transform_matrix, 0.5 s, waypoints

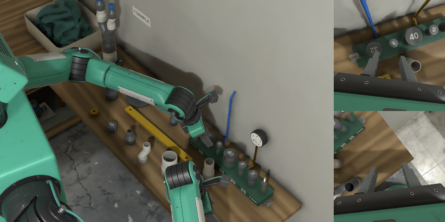R 526 -189 922, 41 -12 -90, -30 -95 -1, 55. L 676 89 871, 42 -14 -90, -30 -95 0, 44. Base. Camera 49 -854 2190, 31 61 -73, 89 -46 -1
right matrix: 0.862 -0.298 0.410 0.526 -0.275 -0.954 -0.115 -0.189 0.426 -0.013 -0.905 0.922; gripper: 0.055
left matrix: 0.855 -0.299 0.423 0.676 -0.267 -0.954 -0.135 0.089 0.444 0.003 -0.896 0.871; gripper: 0.044
base: 0.000 0.000 0.000

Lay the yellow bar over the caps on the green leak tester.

right matrix: 0.862 -0.298 0.410 0.526 -0.275 -0.954 -0.116 -0.189 0.426 -0.013 -0.905 0.922
left matrix: 0.581 -0.763 0.283 0.621 -0.682 -0.646 -0.343 0.140 0.445 0.006 -0.896 0.869
